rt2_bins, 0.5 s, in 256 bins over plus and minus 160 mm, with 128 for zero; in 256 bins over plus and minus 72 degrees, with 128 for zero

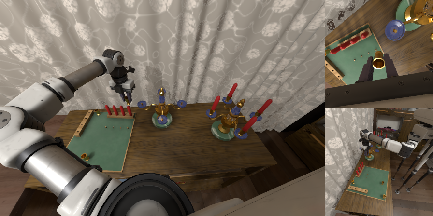R 755 21 1008, -1 -2 -100, -53 -85 3, 26. Base. Camera 246 -23 1443, 66 -20 -73, -29 -96 0

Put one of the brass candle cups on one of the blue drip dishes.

0 129 77 114 127 129 130 255 128 128 128
